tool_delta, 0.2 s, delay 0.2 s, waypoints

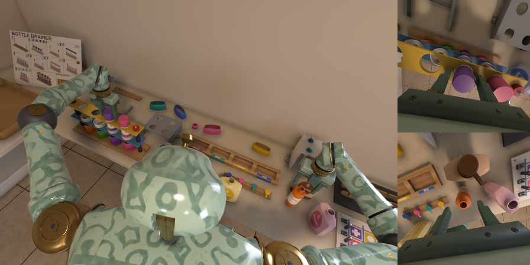R 469 747 424, -1 100 0, 84 1 -54, 62. L -344 714 721, 0 100 0, 93 0 -36, 58. Base. Camera 902, 6 74 67, 100 -8 0

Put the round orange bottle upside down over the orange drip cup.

R500500546500500500500 L500499500500501500500 B499500500
